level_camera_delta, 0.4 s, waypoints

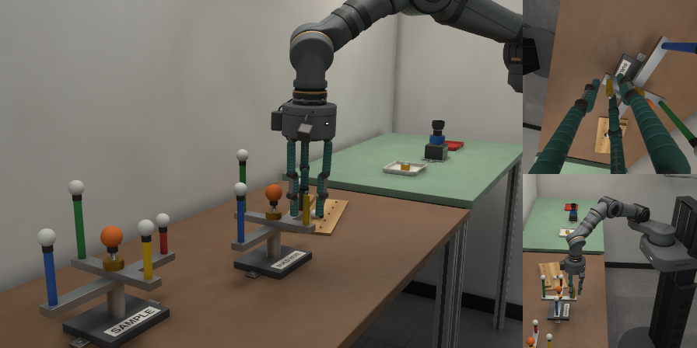R 84 318 1040, -2 100 1, -83 -1 -56, 40. Base. Camera 1253, 0 24 97, 100 0 0

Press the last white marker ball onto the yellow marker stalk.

R502431511500503500500
